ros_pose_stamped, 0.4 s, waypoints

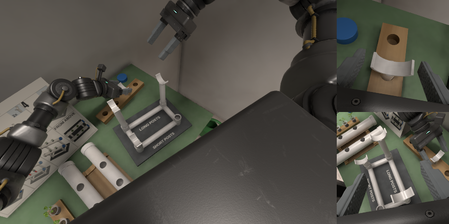R 481 -235 361, 7 73 -68, 99 -11 -1, 78. L 650 -118 85, 29 -71 -64, -92 -39 1, 78. Base. Head -33 59. Camera 108 -38 662, 44 -28 -85, -54 -84 0
right_pose: {position: {x: 0.4809, y: -0.2350, z: 0.3609}, orientation: {x: -0.683, y: -0.611, z: -0.295, w: 0.270}}
right_gripper: {position: 0.0779}
left_pose: {position: {x: 0.6498, y: -0.1180, z: 0.0852}, orientation: {x: 0.757, y: -0.500, z: 0.350, w: 0.235}}
left_gripper: {position: 0.0785}
base: {forward: 0.0000, left: 0.0000, turn_left: 0.000}
head: {pan: -0.571, tilt: 1.024}

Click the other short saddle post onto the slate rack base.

right_pose: {position: {x: 0.4806, y: -0.2344, z: 0.3612}, orientation: {x: -0.683, y: -0.611, z: -0.295, w: 0.270}}
left_pose: {position: {x: 0.6531, y: -0.1246, z: 0.0785}, orientation: {x: 0.757, y: -0.499, z: 0.351, w: 0.234}}
